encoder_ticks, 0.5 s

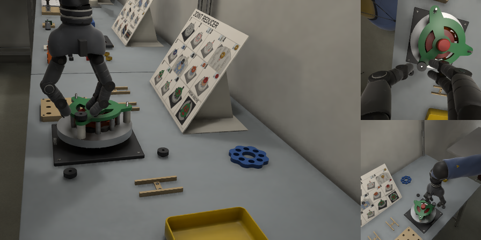R joints 15 132 -5 132 -68 37 140, 428 -532 125, 0 1 -100, 99 -14 0, 35, tips 0 -30 177, 15 28 178, -15 28 178. Torso joints 411. Base. Camera 141 -1259 450, 56 72 -41, 81 -58 8
2221,3550,1987,3549,1269,2474,3639,35,0,-30,177,15,28,178,-15,28,178,411,0,0,2048

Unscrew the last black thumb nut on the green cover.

2219,3544,1983,3553,1271,2464,3643,26,0,-25,177,15,24,178,-15,24,178,411,0,0,2048
